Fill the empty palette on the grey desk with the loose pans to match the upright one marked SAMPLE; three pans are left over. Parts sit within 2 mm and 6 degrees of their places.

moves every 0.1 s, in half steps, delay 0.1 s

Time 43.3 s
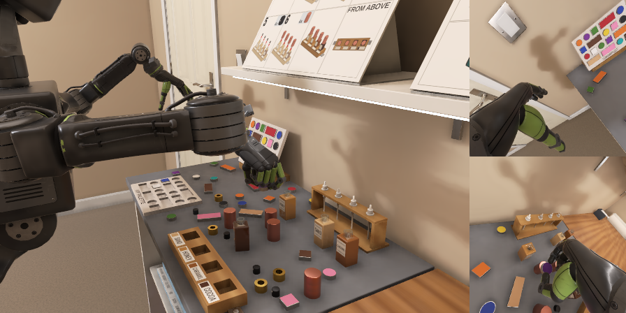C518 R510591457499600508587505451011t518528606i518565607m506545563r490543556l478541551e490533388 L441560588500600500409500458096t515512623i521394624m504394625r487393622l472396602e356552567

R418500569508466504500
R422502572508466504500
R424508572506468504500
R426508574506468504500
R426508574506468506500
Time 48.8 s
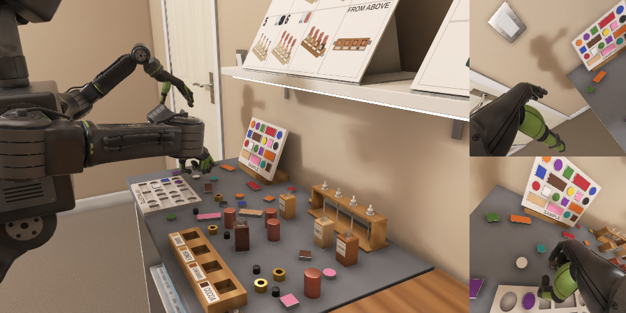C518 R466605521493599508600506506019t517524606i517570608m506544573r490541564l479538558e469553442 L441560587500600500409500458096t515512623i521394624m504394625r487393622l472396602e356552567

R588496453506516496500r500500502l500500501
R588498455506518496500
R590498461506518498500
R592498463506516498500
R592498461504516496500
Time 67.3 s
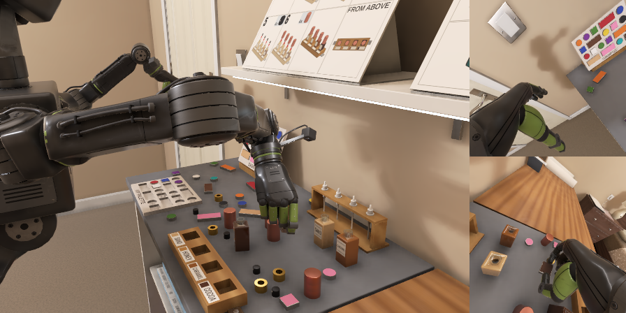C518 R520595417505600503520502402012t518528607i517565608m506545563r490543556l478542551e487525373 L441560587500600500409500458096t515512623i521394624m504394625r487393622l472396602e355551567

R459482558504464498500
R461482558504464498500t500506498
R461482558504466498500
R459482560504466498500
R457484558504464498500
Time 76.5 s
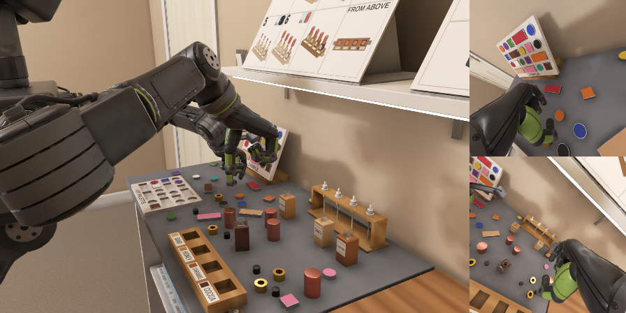C518 R504561408500600501590500544018t517524606i517570608m506543574r490540566l479539560e456526326 L497604494500600500462500407018t517476606i517430607m506457574r490460566l479461560e434551527

L502528494
L500514500
hold
hold
hold
L498498500
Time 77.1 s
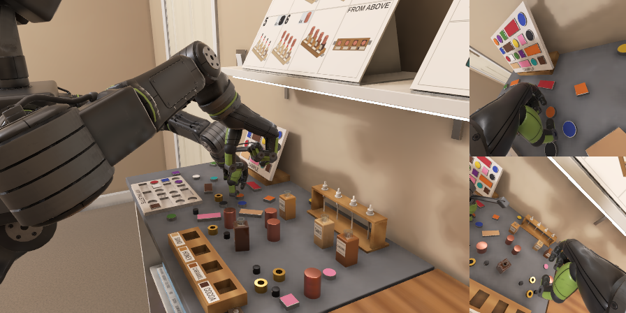C518 R504561408500600500590500544018t517524606i517570608m506543574r490540566l479539560e456526325 L498609492500600500464500407018t517476606i517430607m506457574r490460566l479461560e435555523

hold
hold
hold
R496498502
R496498504 L496498504
R496496504
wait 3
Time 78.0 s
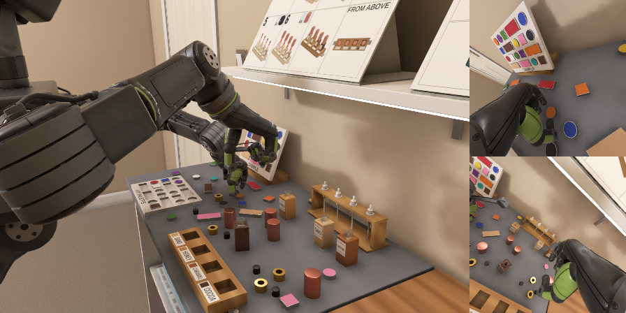C518 R504561408500600500590500544018t517524606i517570608m506543574r490540566l479539560e456526326 L498609492500600500464500407018t517476606i517430607m506457574r490460566l479461560e435555524

hold
Le498514498
hold
hold
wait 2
L498510506498500498500
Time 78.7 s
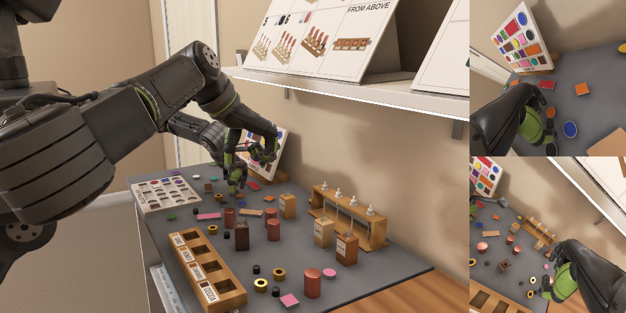C518 R504560408500600500590500544018t517524606i517570608m506543574r490540566l479539560e456526326 L498609492500600500464500407018t517476606i517430607m506457574r490460566l479461560e435557524

L499522510
L496522508
L498512504
hold
L498500500
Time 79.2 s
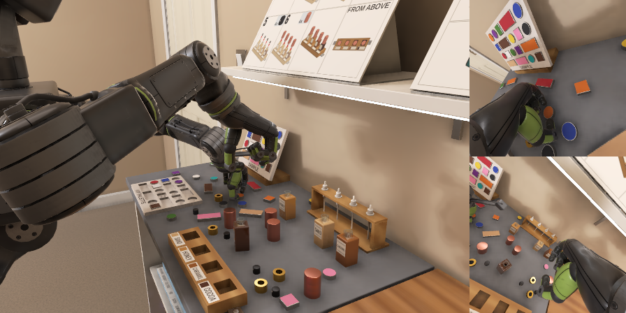C518 R504561408500600500590500544018t517524606i517570608m506543574r490540566l479539560e456526326 L498613494500600499464500407018t517476606i517430607m506457574r490460566l479461560e434559524

Lt500494500i500505500
Lt500493500i500502500
Lt500497499i500502499m500500499r500500499l500500499
Lt500496500i500502500m499500500r499500500l501500500
Lt500502500m500500499
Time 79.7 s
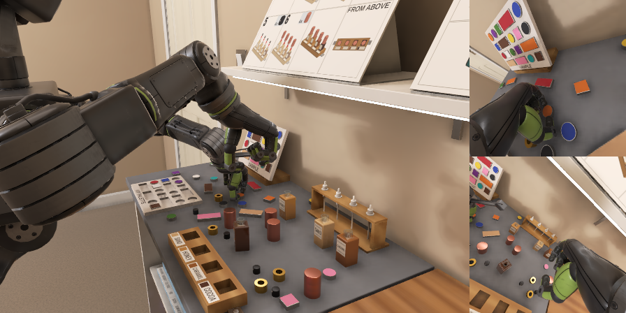C518 R504561408500600500590500544018t517524606i517570608m506543574r490540566l479539560e456526326 L498614494500600500464500407011t517471606i517432607m506457574r490460566l478461559e434559524

Lt500500499i500505499m500500497r500500498l500500498
Lt500498498i501506497r501500497l500500497
L498492502i501505498m500500497
L498484502t501494498i501506498m500500497r500500497l501499497
L498474500m500500497r500500497
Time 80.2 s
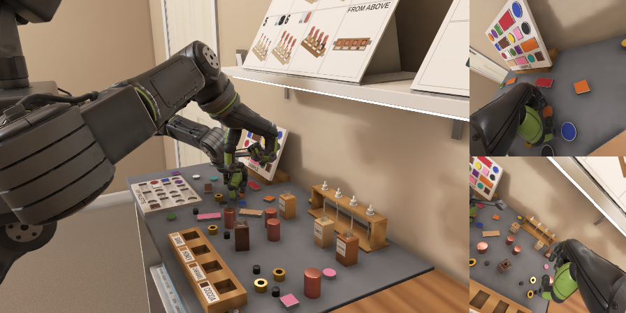C518 R504561408500600500590500544018t517524606i517570608m506543574r490540566l479539560e456526326 L498613494500600500464500407011t517472606i518435607m506457571r490460563l479461557e434559524

L498468500m500500497r500500497l501499498
L498476502m500500497r500500497l500500498
L496490502
Lm500500497r500499497l500500498
L498498500
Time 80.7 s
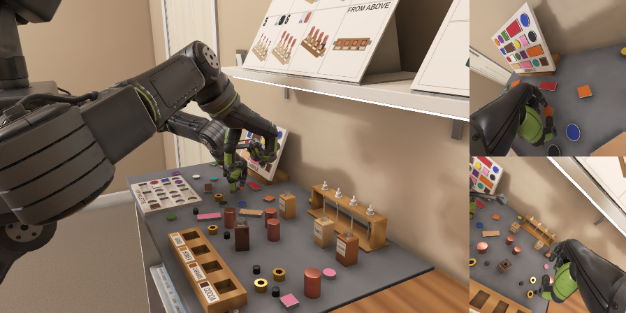C518 R504561408500600500590500544018t517524606i517570608m506543574r490540566l479539560e456526326 L498608494500600500464500407010t518471606i518435607m506456566r490460559l479460553e434557525

L496496502
L490488509498498498500m500499499r499499499l500499499e497484512
L479482521498494498500e491470527
L458484540496492496500e475468551
L437494558494490496500m500499499r500498499e458472570
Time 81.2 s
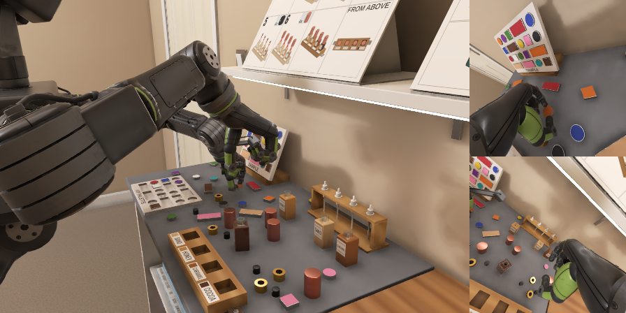C518 R504561408500600501590500544018t517524606i517570608m506543574r490540566l479539560e456526326 L496606496501600499466499406011t518471606i518435607m506456563r490459556l478459551e433554528

L422498568492488496500e444468579
L412498567492488496500e434474580
L405498559492486494500
L399500552494486494500
L399498550494486496500
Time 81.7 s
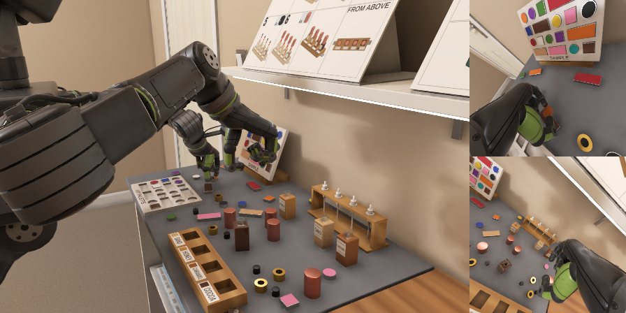C518 R504561408500600500590500544018t517524606i517570608m506543574r490540566l479539560e456526326 L476606512507599492476494403011t518471606i518435607m506455562r490457556l478459551e417548549

L403500552494488496500
L411500555494488494500e405496549
L419504555494488494500e404492541
L436506544496492496500
L452508531498496500500
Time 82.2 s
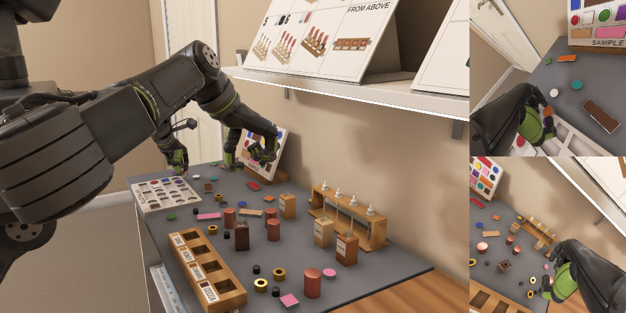C518 R504560408500600501590500544018t517524606i517570608m506543574r490540566l479539560e456526326 L451606525514598488487490401011t518471606i518435607m506455562r490457556l478459551e392548563

L473510518
L488512509
L498508502
hold
R498498500
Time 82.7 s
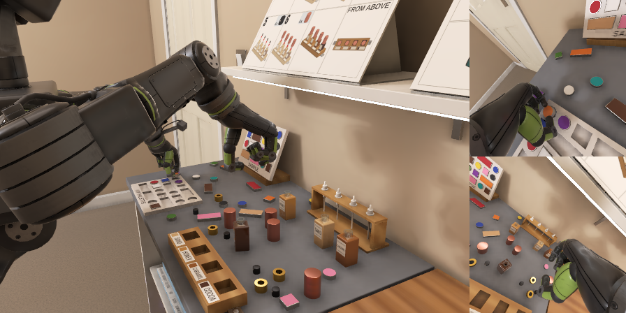C518 R504560408500600500590500544018t517524606i517570608m506543574r490540566l479539560e456526326 L445609530514598487489489401011t518471606i518435607m506455562r490457556l478459551e384549566

L498498500
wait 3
L500502502502498498500
L500506502
L498508502
L498506502
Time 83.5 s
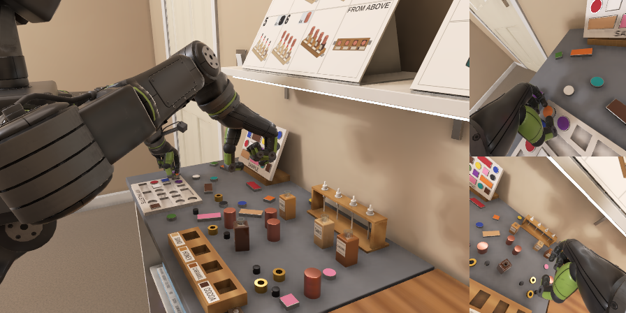C518 R504560408500600500590500544018t517524606i517570608m506543574r490540566l479539560e456526326 L445610530514598488490490401011t518471606i518435607m506455562r490457556l478459551e384549566

L496504502
L494502502
hold
L498500502502500502500
L500500500504500508500
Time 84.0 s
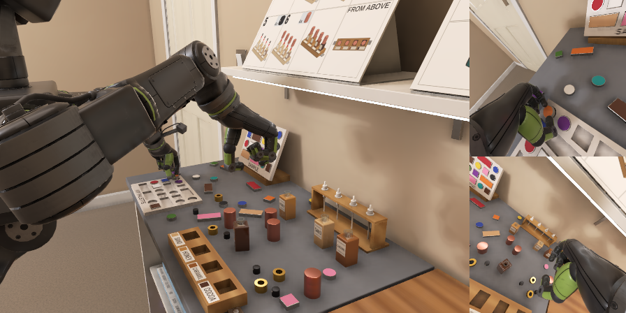C518 R504560408500600500590500544018t517524606i517570608m506543574r490540566l479539560e456526326 L445611531515598488490490401011t518471606i518435607m506455562r490457556l478459551e383550566

L500502500509500514500
L502502500511500517500
L502502500511500515500
L500500500507500510500
hold
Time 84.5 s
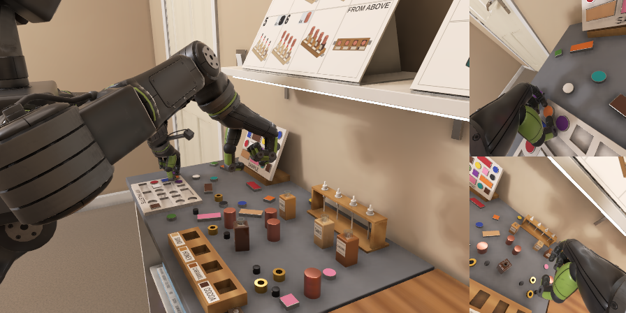C518 R504561408500600500590500544018t517524606i517570608m506543574r490540566l479539560e456526326 L445612531502600496491497400011t518471606i518435607m506455562r490457556l478459551e391550563

hold
hold
hold
Lt500497499i501503499
Lt500501500i500501500
Lt500502500i500498500
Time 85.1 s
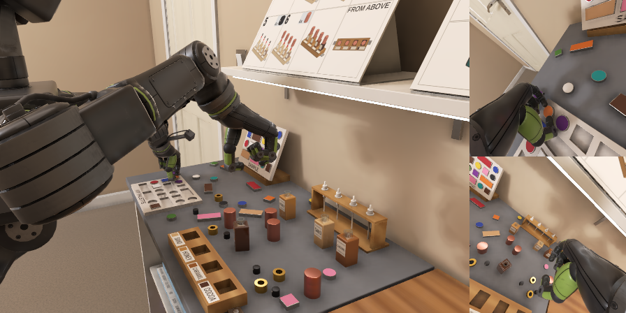C518 R504561408500600500590500544018t517524606i517570608m506543574r490540566l479539560e456526326 L445612531501600497491497400011t518471606i518435607m506455562r490457556l478459551e392550563

hold
L498494500
L498488500m500501505r500501502l500501503
L504478494500502500500t499503500i499497500m500501506r500502506e510484497
L515470481500508500500m500500506r500501504l501503504e528464492
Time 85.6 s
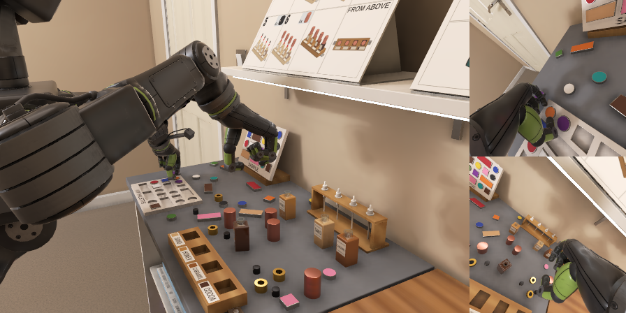C518 R504561408500600500590500544018t517524606i517570608m506543574r490540566l479539560e456526326 L445610531502600497491497400014t518473606i518433607m506456565r490458557l478459553e392550563

L532472460502514500500m500500506r500503504l501501504e555454481
L551482437502520500500i500499500m500501505r500502504l500501504e580458463
L564492422502524502500m500501504e593458449
L570496418502524502500r500500502l500500502e591470443
L568498418502524500500r500500502e581492439
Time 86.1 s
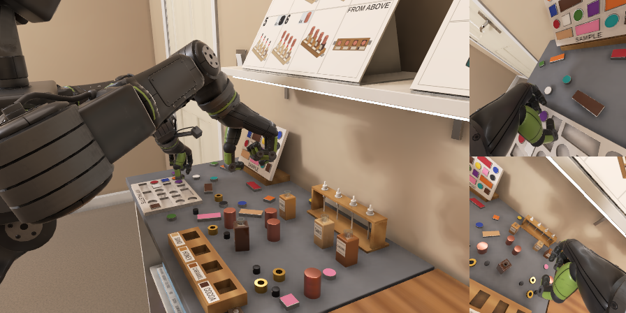C518 R504560408500600500590500544018t517524606i517570608m506543574r490540566l479539560e456526326 L457605516500600498474498403018t517476606i517430608m506457573r490461564l478461558e408540556

L566498418500526498500e571498438
L566498418500526498500r500499501
L568496418502524498500
L566498420502524498500
L560498425500522498500
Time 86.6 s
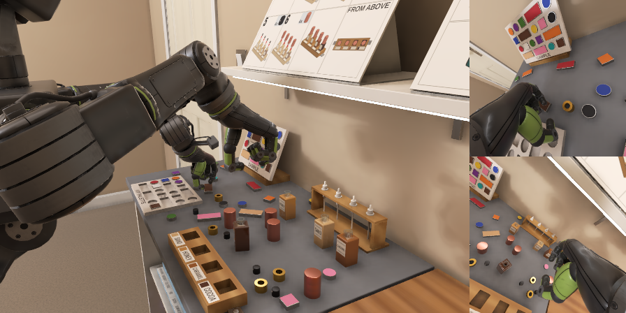C518 R504561408500600500590500544018t517524606i517570608m506543574r490540566l479539560e456526326 L476605494500600500453500412018t517476606i517430608m506457574r490460566l478461559e427539539

L549502439500518498500e537500442
L536510456500514498500
L523514475500508498500
L507518490
L500512500
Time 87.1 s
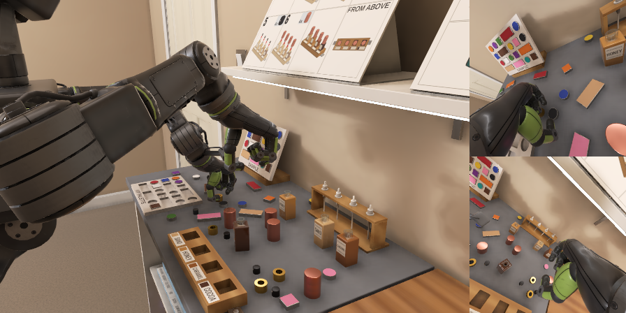C518 R504561408500600500590500544018t517524606i517570608m506543574r490540566l479539560e456525326 L487608481501600500442501418018t517476606i517430608m506457574r490460566l478461559e436540526

L496504502
hold
L498496500500500500500
hold
L498498500
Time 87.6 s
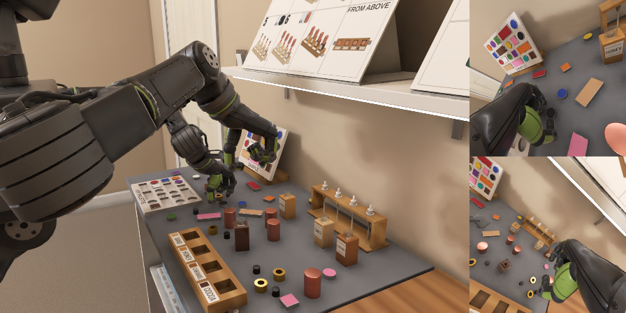C518 R504561408500600500590500544018t517524606i517570608m506543574r490540566l479539560e456525326 L487609481501600500442501418018t517476606i517430608m506457574r490460566l478461559e436541525

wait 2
L498510504
L498520508
L498520506
L498512502
L498506500
